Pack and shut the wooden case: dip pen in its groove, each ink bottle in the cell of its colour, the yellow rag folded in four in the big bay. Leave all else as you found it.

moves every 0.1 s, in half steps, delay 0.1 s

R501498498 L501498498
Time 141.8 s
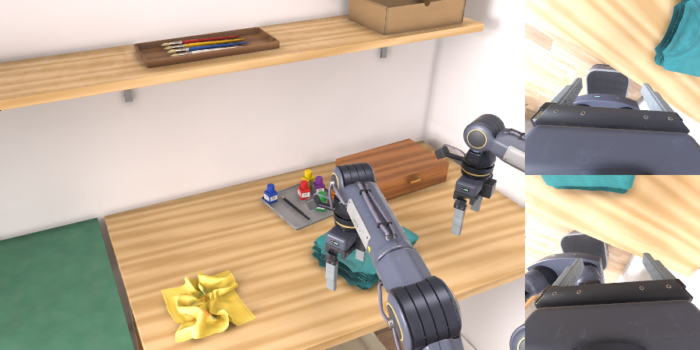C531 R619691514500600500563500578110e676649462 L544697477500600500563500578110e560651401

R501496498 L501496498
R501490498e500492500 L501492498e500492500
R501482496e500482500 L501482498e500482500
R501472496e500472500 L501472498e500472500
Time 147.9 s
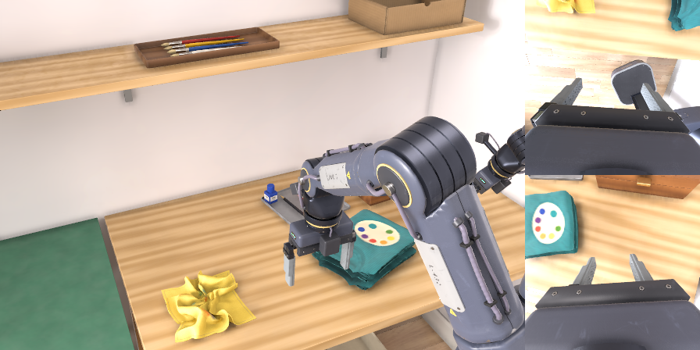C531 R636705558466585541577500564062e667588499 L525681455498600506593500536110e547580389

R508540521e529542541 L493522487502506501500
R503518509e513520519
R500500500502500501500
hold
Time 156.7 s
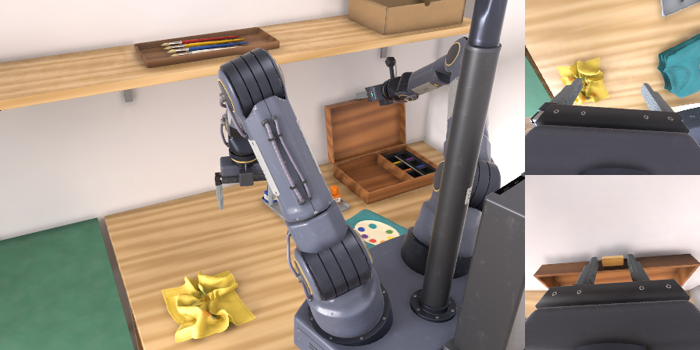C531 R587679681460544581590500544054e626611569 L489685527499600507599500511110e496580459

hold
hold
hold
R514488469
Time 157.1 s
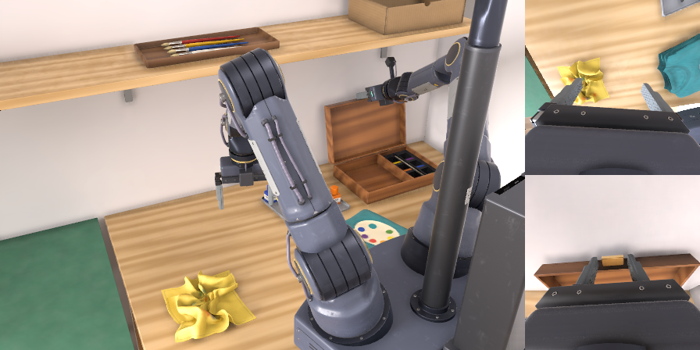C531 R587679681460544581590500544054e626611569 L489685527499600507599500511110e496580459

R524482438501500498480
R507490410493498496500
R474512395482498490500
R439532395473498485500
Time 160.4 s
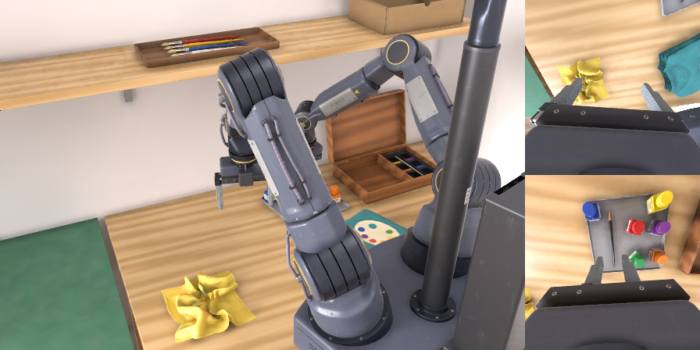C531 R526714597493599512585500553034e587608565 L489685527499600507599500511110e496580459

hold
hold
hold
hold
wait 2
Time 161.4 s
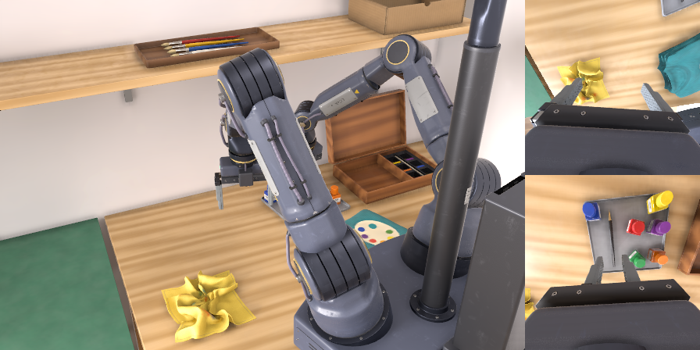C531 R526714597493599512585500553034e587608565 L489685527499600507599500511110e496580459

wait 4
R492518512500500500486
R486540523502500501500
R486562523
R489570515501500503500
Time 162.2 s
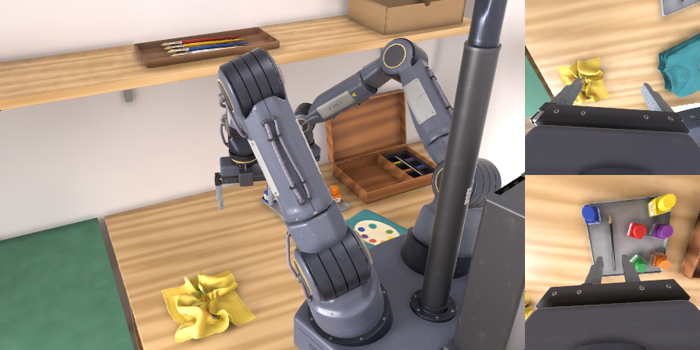C531 R524719600493599513585499553034e584614568 L488685527499600507599500511110e496580459

R494572506
R499568502e474542511
R502556501e477534505
R501540498
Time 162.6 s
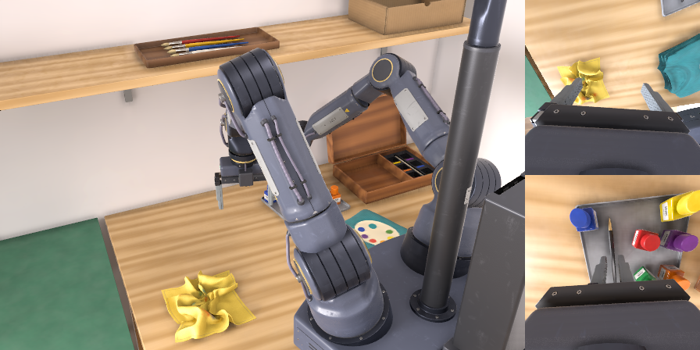C531 R523734602492599513585500553020e579623571 L489685527499600507599500511110e496580459

R501522498
hold
hold
hold
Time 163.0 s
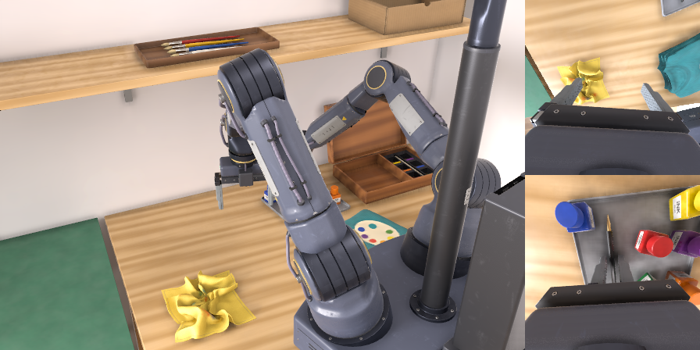C531 R523738602492599513585500553020e578625571 L489685527499600507599500511110e496581459

hold
hold
R501498498502500501480
hold
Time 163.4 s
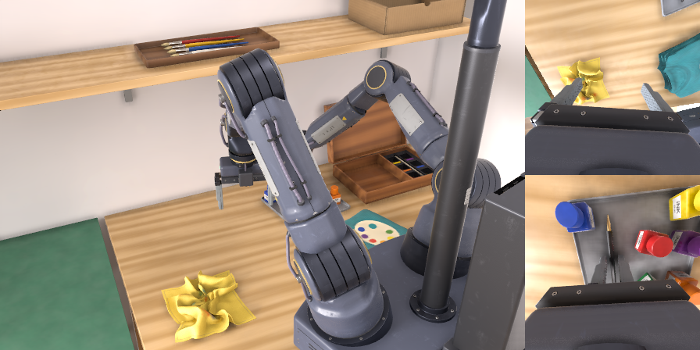C531 R523738602492599513585500553020e578625571 L489685527499600507599500511110e496581459

hold
hold
hold
hold
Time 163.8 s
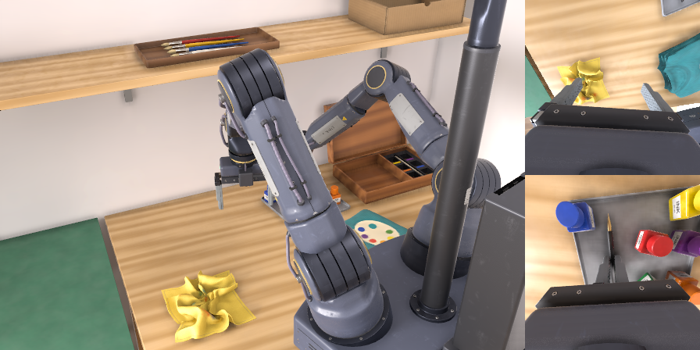C531 R523738602492599514585500553008e578625571 L489685527499600507599500511110e496581459

hold
hold
hold
hold
hold
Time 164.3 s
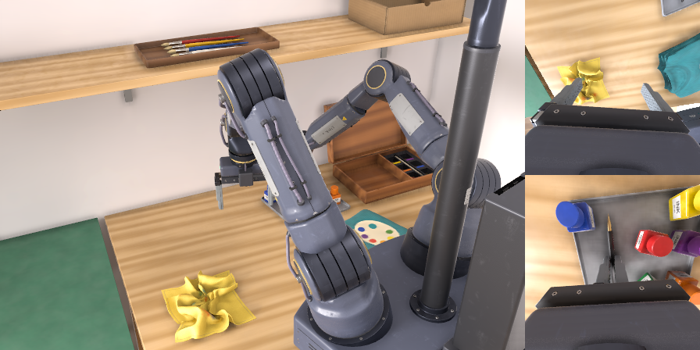C531 R523738602492599514585500553008e578625571 L489685527499600507599500511110e496581459

hold
hold
Re517516514
Re531526522
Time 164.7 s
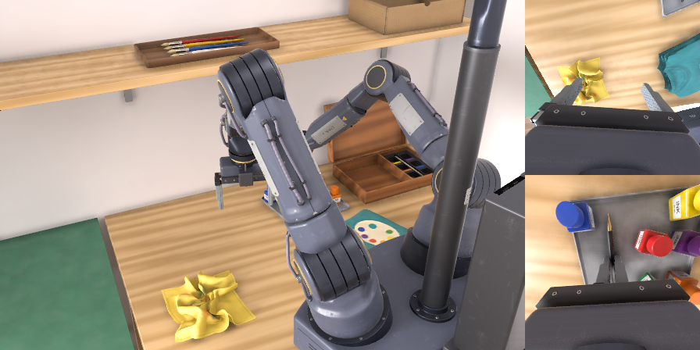C531 R523738602492599514585500553008e579625572 L488685527499600507599500511110e496580459

R503500499500500500500e536534526
Re533534523
R501498498e526528517
hold
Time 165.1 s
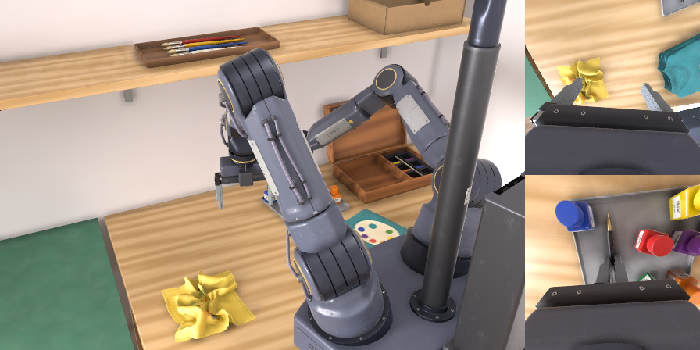C531 R523738602492599514585500553008e586631576 L489685527499600507599500511110e496580459

hold
hold
hold
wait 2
R501468498
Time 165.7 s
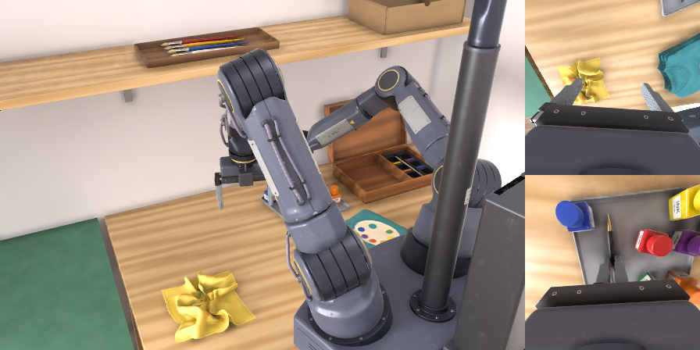C531 R523738602492599514585500553008e587632577 L489685527499600507599500511110e496581459

R501434498
R503406497
R511398493
R531404480
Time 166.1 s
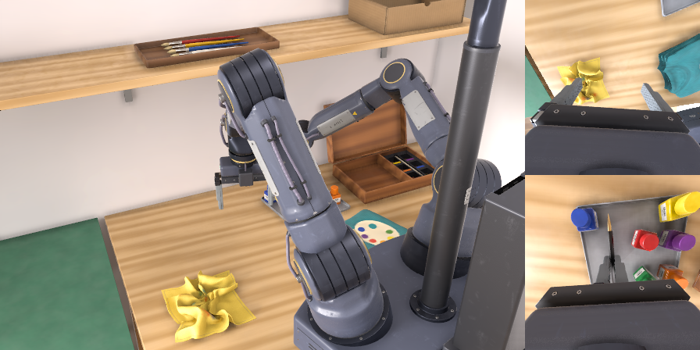C531 R523724601491599514585500553008e592621574 L489685527499600507599500511110e496580459

R554424467
R575442454
R588456446
R591466443
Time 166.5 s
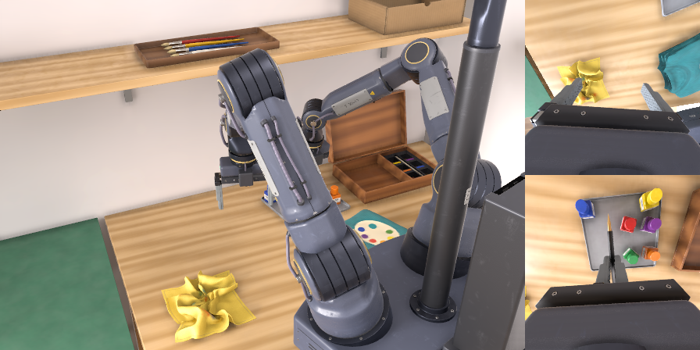C531 R535710594491599514585500553008e605607568 L489685527499600507599500511110e496581459

R591466445
R573472454498500499500
R558478464
R534488479
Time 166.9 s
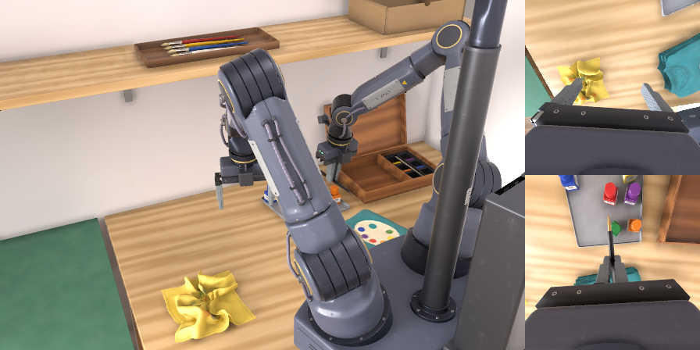C531 R551703584491599514585500553008e617597560 L489685527499600507599500511110e496581459

hold
hold
R499500497
hold
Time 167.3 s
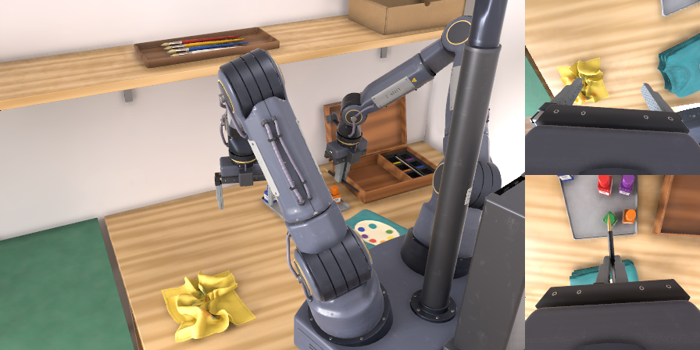C531 R554703583492599513585500553008e618596559 L488685527499600507599500511110e496581459

hold
hold
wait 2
R497492522508502507500
R493486550517506512500e500490492
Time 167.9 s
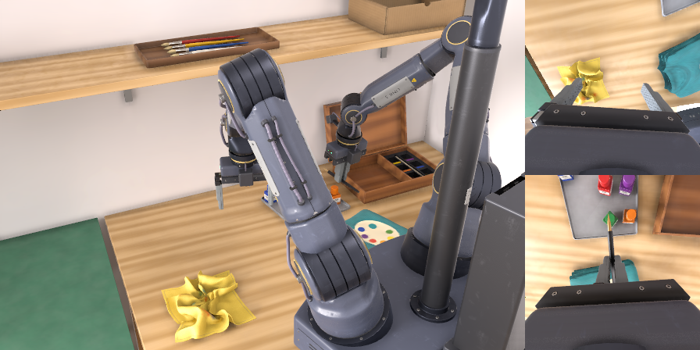C531 R554703583491599514585500553008e619596558 L489685527499600507599500511110e496581459

R490482572524510518500
R489478582527510521500
R491474587530510524500
R490470585530510524500
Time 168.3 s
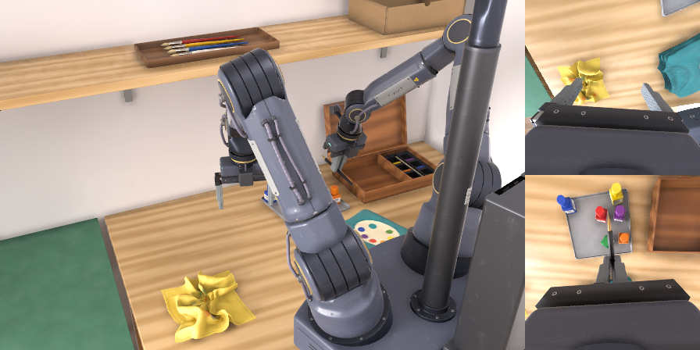C531 R552699598480593531588503548008e619594557 L489685527499600507599500511110e496580459

R489466582528508525500
R491462581527504527500
R496458579526500529500
R498456575526498531500
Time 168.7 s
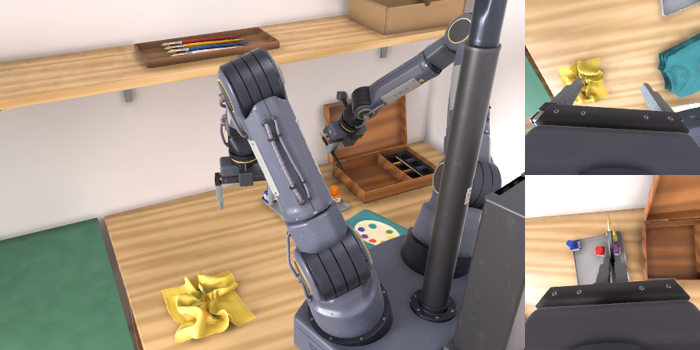C531 R550692616466580549589510545008e620593556 L489685527499600507599500511110e496580459

R502454568522494530500
R509458557518488529500
R528470544509480524500
R549486532501474517500
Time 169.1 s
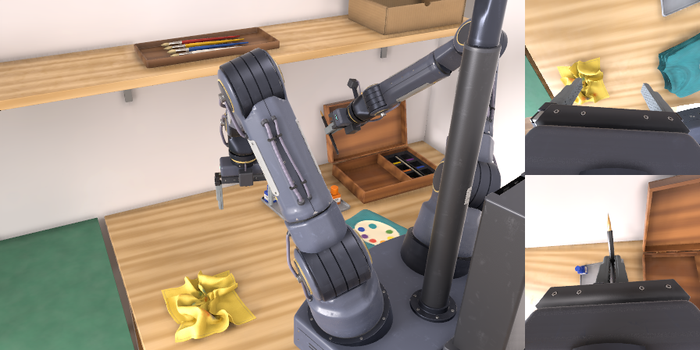C531 R551684629448564556582521552008e631599557 L489685527499600507599500511110e496580459

R570508510491474503500e504488487
R593530491482478490500e487482488
R605546480477484480500e478482491
R608550477476490476500
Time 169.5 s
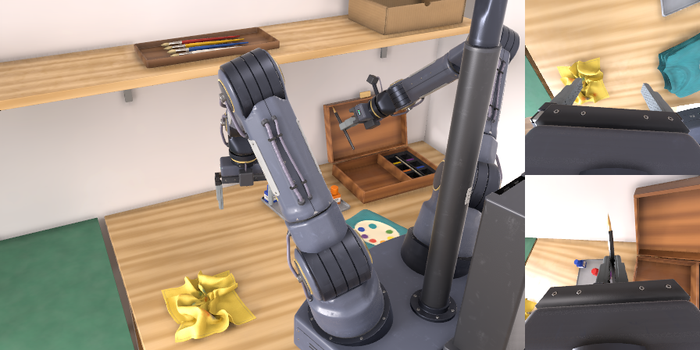C531 R567688631439568541573527563008e631596555 L489685527499600507599500511110e496580459

R607548479477498472500
R611544480479504468500
R611538480479508468500
R613536481481508467500
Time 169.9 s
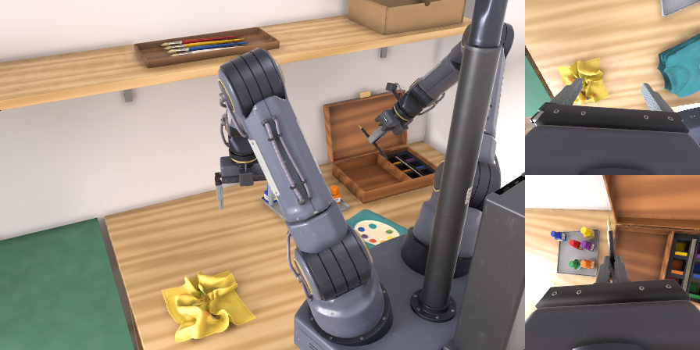C531 R590698627454584528577522560008e627594554 L489685527499600507599500511110e496580459

R612530483483510467500
R612524483484514465500
R610520484485516466500
R604520491487514469500
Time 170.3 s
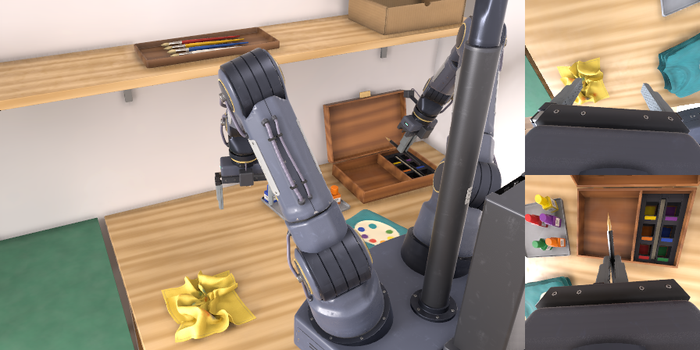C531 R614704624477595519586510551008e623594555 L489685527499600507599500511110e496580459

R574526523491510476500
R543534557494506486500
R515542584498504493500
R499542596
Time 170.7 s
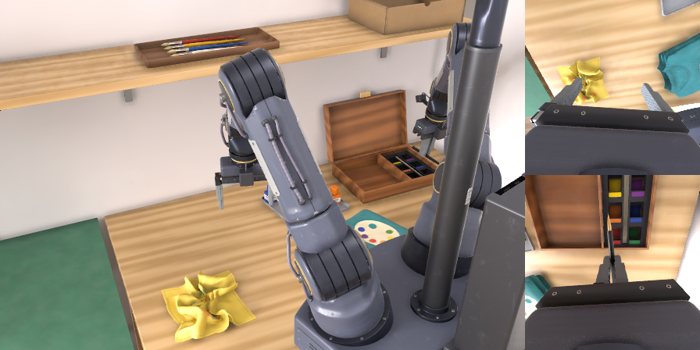C531 R627710631493599514589501545008e620604565 L489685527499600507599500511110e496580459

R489542601
R487544594
R491550562
R494554532
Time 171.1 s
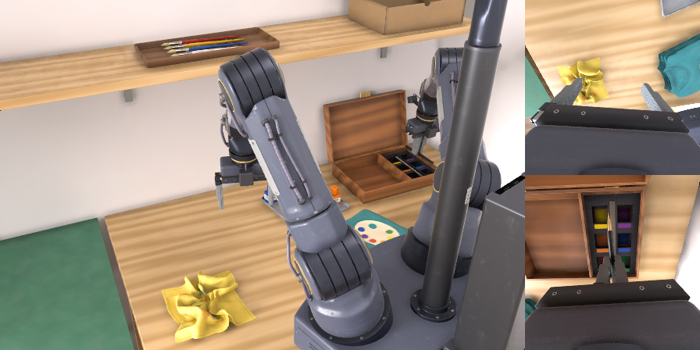C531 R626720651493599513590500544008e618624577 L489685527499600507599500511110e496580459

R497534510
R497510501
hold
hold
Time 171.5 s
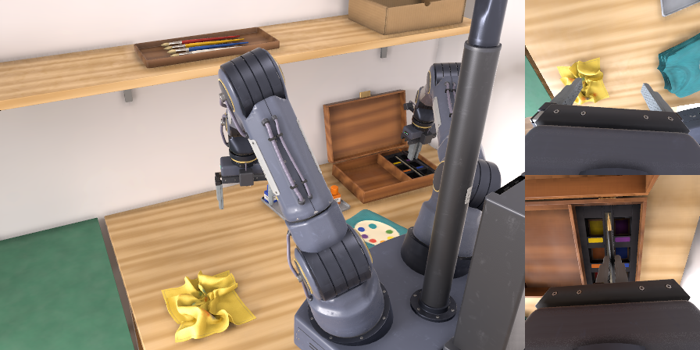C531 R626726653493599514590500544008e618628578 L489685527499600507599500511110e496580459

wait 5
R499496496
hold
hold
hold
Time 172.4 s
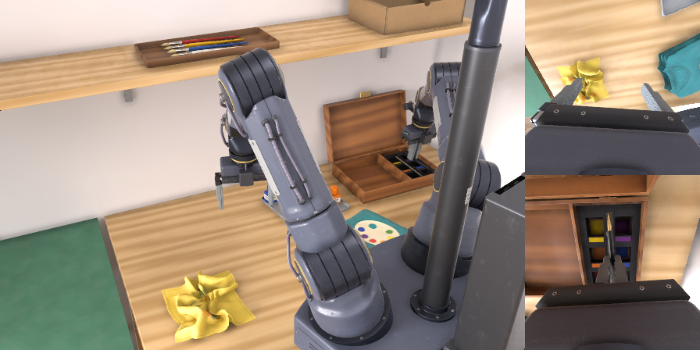C531 R625726653493599514590500544008e618628578 L489685527499600507599500511110e496580459

R495512496500506500500
R489526494500512500500
R491530495500510500500
R497524497
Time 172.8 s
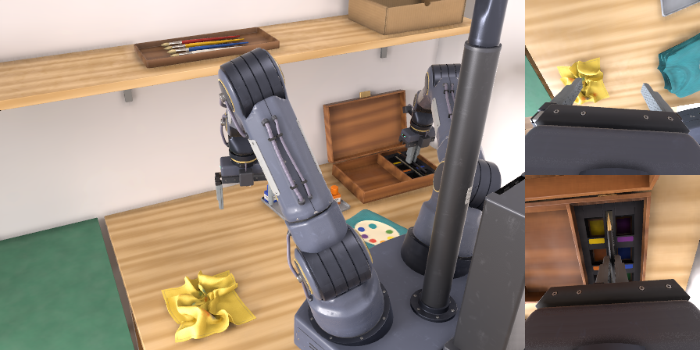C531 R624730653494599514592500539008e617630579 L489685527499600507599500511110e496580459

R501512498
R499504497
hold
hold
R501496498500500500510
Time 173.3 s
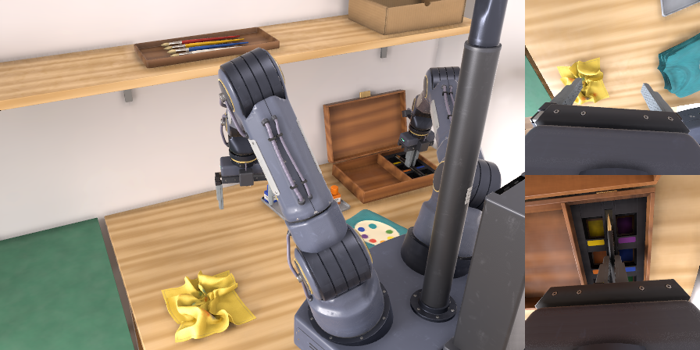C531 R624732653494599514592500539008e617631579 L489685527499600507599500511110e496580459

hold
hold
hold
hold
hold
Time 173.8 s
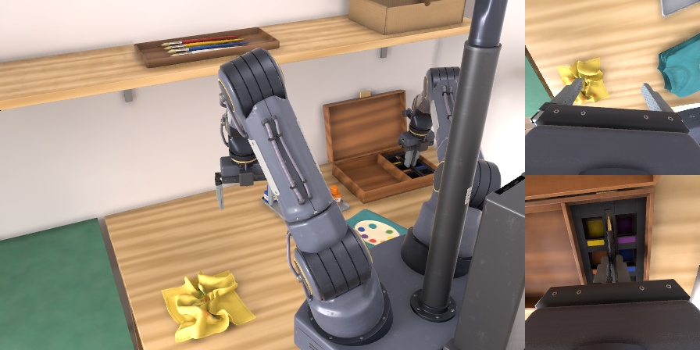C531 R624732653494599514592500539018e617631579 L489685527499600507599500511110e496580459

hold
hold
R499470497
R495440496500500500524
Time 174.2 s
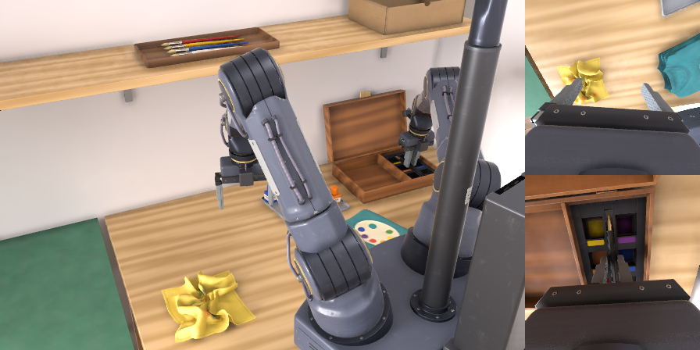C531 R624732653494599514592500539018e617630579 L489685527499600507599500511110e496580459

R478420491
R455426484502498501500
R419452477502496501500
R394484471502496501500
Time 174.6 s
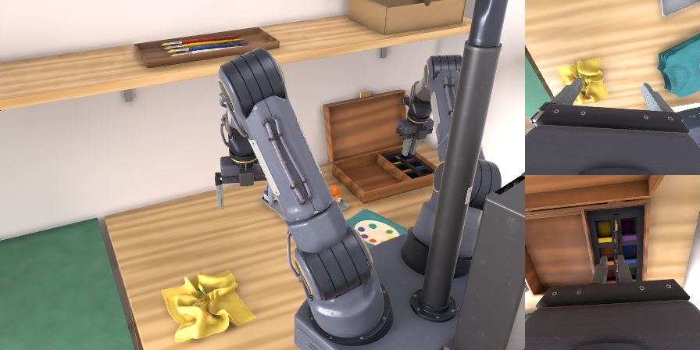C531 R618718651493599515592500539022e612618575 L489685527499600507599500511110e496580459

R379500466502496501500
R377500465504496501500e430474482
R379500464504496501500
R377502465504496501500
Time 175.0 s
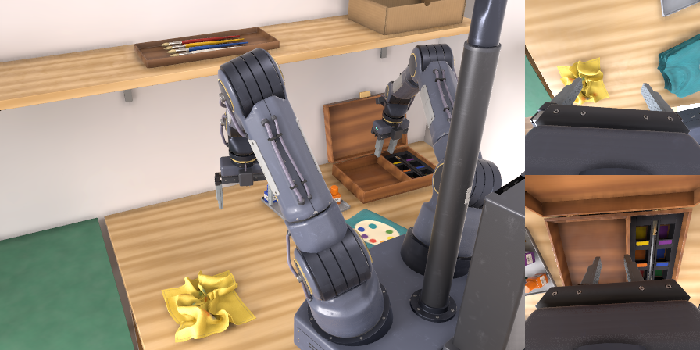C531 R593718645492598517591500542042e599612571 L489685527499600507599500511110e496580459

R380502467503496503500
R380500467503496503500
R379500464504496501500
R379502464504494501500
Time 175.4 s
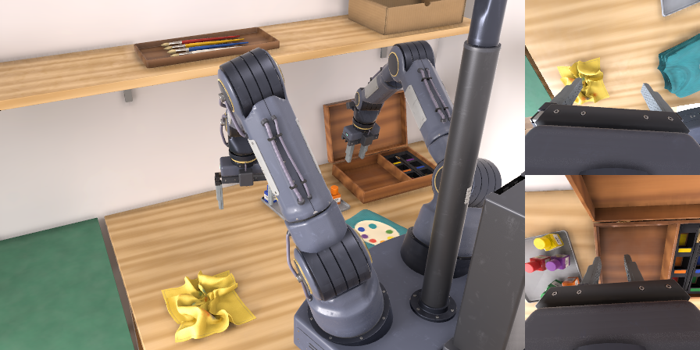C531 R568718638490598519590500545042e585611567 L489685527499600507599500511110e496580459

R379502466
R384502468501496503500
R404500472501496503500
R433500479
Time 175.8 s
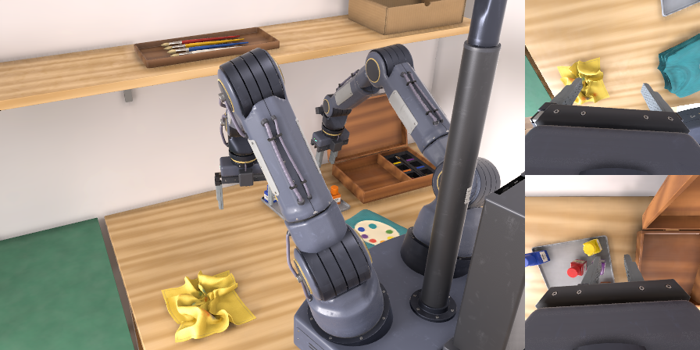C531 R543719632489597521588500548042e573613563 L488685527499600507599500511110e496580459

R466498489502498501500
R487498496
R501498498
hold
